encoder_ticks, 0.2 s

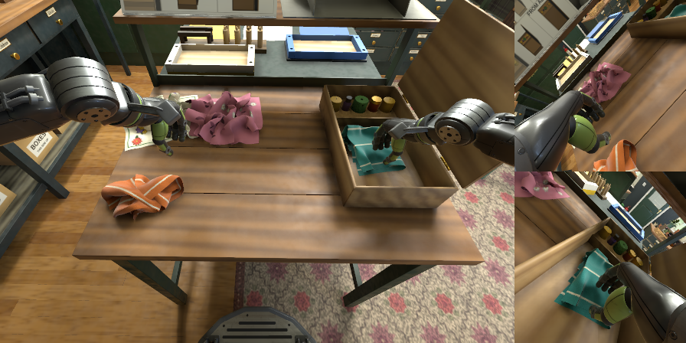R joints 81 68 -93 100 65 -46 34, 533 -331 49, 1 0 -100, 99 14 1, 36, tips 15 21 125, 21 72 126, 4 72 125, -12 73 122, -28 74 109. L joints 92 58 -87 123 64 -70 53, 468 192 146, 1 0 -100, -96 27 -1, 29, tips 15 -25 124, 21 -69 125, 4 -69 125, -13 -69 122, -27 -71 109. Torso joints 357. Base. Head 0 52. Camera 98 13 522, 61 -1 -79, 0 -100 1
2968,2826,992,3187,2783,1524,2435,36,15,21,125,21,72,126,4,72,125,-12,73,122,-28,74,109,3098,2711,1053,3444,2771,1255,2653,29,15,-25,124,21,-69,125,4,-69,125,-13,-69,122,-27,-71,109,357,0,0,2048,2048,2639

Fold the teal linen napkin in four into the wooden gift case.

2955,2822,990,3174,2775,1548,2434,36,15,22,125,21,72,125,4,72,125,-12,73,122,-28,75,109,3098,2711,1053,3444,2771,1255,2653,29,15,-24,124,21,-69,126,4,-68,125,-12,-68,122,-27,-71,109,357,0,0,2048,2047,2639
